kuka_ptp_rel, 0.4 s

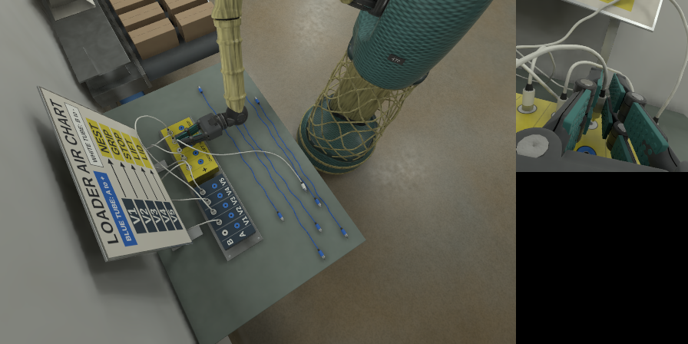R joints 124 43 8 107 -2 79 150, 836 -579 933, 85 -53 0, -53 -85 1, 12. Torso joints 609. Base. Camera 1116 -164 1809, -32 -12 -94, -45 89 4

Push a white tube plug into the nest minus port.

PTP_REL {A1 -0.70, A2 -0.04, A3 0.46, A4 -1.61, A5 -0.03, A6 -1.14, A7 0.07}
GRIP(0.2)
